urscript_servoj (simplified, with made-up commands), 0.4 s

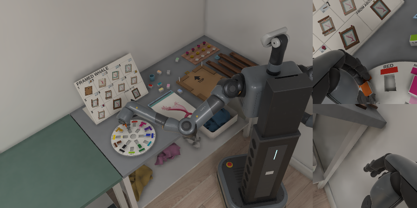R joints -43 21 -41 135 -43 -67 63, 291 -172 729, 1 1 -100, 92 -39 1, 96, tips 17 -13 122, 29 106 123, 6 107 125, -18 107 121. L joints -38 53 54 77 82 -65 -35, 188 795 831, 0 -1 -100, -94 -34 1, 33, tips 16 -22 124, 26 -72 125, 6 -71 125, -13 -42 58. Torso joints 599. Base. Camera -1047 619 2252, 69 -1 -72, -12 -99 -10
right: servoj([-0.7565, 0.3710, -0.7236, 2.3513, -0.7424, -1.1775, 1.0934])
right: rq_move(0)
right: set_thumb([0.017, -0.013, 0.122])
right: set_index([0.029, 0.106, 0.123])
right: set_middle([0.006, 0.107, 0.125])
right: set_ring([-0.018, 0.107, 0.121])
left: servoj([-0.6718, 0.9308, 0.9376, 1.3460, 1.4387, -1.1257, -0.6028])
left: rq_move(167)
left: set_thumb([0.016, -0.022, 0.124])
left: set_index([0.026, -0.072, 0.125])
left: set_middle([0.006, -0.071, 0.125])
left: set_ring([-0.013, -0.042, 0.058])
set_torso([0.599])
set_base([0.000, 0.000, 0.0000])

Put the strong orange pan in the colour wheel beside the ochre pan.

left: servoj([-0.6844, 0.9362, 0.9559, 1.3612, 1.4419, -1.1404, -0.5899])
left: rq_move(155)
left: set_thumb([0.017, -0.021, 0.124])
left: set_index([0.026, -0.073, 0.125])
left: set_middle([0.006, -0.074, 0.125])
left: set_ring([-0.013, -0.040, 0.065])
set_base([0.000, 0.000, -0.0002])
